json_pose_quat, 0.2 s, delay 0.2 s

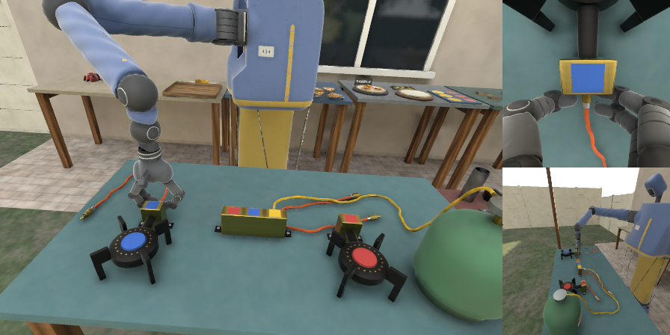R 693 -412 40, -2 0 -100, -14 -99 0, 26, tips 0 -25 159, 15 24 160, -15 24 160. Base. Camera 1338 -171 575, -86 6 -51, 4 100 4
{"arm": {"position": [0.693, -0.412, 0.040], "rotation": [0.000, 0.997, -0.072, -0.010], "gripper": 0.026, "thumb": [0.000, -0.025, 0.159], "index": [0.015, 0.024, 0.160], "middle": [-0.015, 0.024, 0.160]}, "base": [0.000, 0.000, 0.000]}

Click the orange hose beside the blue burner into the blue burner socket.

{"arm": {"position": [0.692, -0.427, 0.073], "rotation": [0.010, 0.997, -0.074, 0.032], "gripper": 0.031, "thumb": [0.000, -0.027, 0.159], "index": [0.015, 0.029, 0.160], "middle": [-0.015, 0.025, 0.160]}}
